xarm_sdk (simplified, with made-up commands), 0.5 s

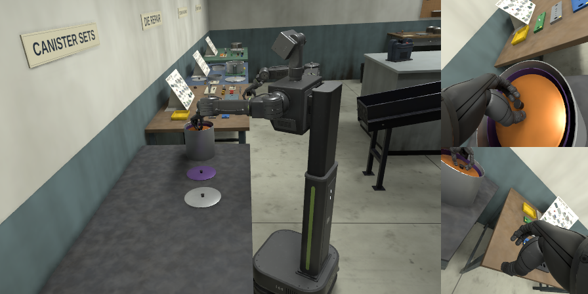R 524 -376 274, 0 0 -100, 97 25 0, 44, tips 13 11 104, 20 68 105, 5 67 105, -8 34 55, -18 33 50. L 662 12 183, 3 -1 -100, -96 26 -3, 27, tips 13 -19 104, 20 -58 105, 5 -58 105, -8 -35 49, -18 -34 45. Base. Camera -556 1473 908, 54 -74 -41, -82 -57 -5
right.set_servo_cartesian([524.2, -376.0, 274.0, 179.9, -0.2, 104.6])
right.set_gripper_position(463)
right.move_thumb(12.7, 10.8, 104.1)
right.move_index(20.2, 67.6, 105.0)
right.move_middle(4.8, 67.1, 104.7)
right.move_ring(-8.5, 34.0, 55.4)
right.move_little(-17.8, 33.3, 49.6)
left.set_servo_cartesian([662.0, 12.0, 183.4, -178.4, -0.2, -105.1])
left.set_gripper_position(280)
left.move_thumb(12.8, -18.6, 104.1)
left.move_index(20.0, -57.9, 105.3)
left.move_middle(5.5, -57.6, 104.9)
left.move_ring(-8.5, -35.4, 48.9)
left.move_little(-18.3, -34.2, 44.8)
base.move(0.0, 0.0, 0.0)

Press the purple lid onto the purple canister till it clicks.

right.set_servo_cartesian([524.2, -375.9, 274.0, 179.9, -0.2, 104.7])
right.move_thumb(12.8, 10.8, 104.0)
right.move_ring(-8.5, 34.0, 54.8)
right.move_little(-17.5, 33.3, 49.6)
left.set_servo_cartesian([662.4, 12.8, 184.3, -178.4, -0.2, -105.1])
left.set_gripper_position(471)
left.move_thumb(12.8, -10.6, 104.1)
left.move_index(19.5, -68.2, 105.8)
left.move_middle(5.5, -67.8, 105.4)
left.move_ring(-8.4, -33.9, 54.8)
left.move_little(-17.9, -33.0, 49.5)
base.move(0.0, 0.1, 0.0)
